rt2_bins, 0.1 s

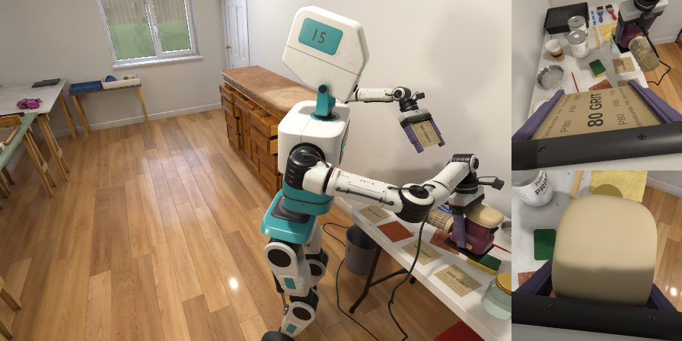R 591 -49 941, 29 -22 -93, -58 -82 1, 98. L 467 291 1101, 54 -54 -64, -71 -71 0, 111. Base. Camera 218 -978 1669, -34 79 -52, 93 37 -4

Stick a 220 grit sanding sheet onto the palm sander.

0 128 129 120 128 126 115 80 128 128 128 128 128 128 56 128 128 128
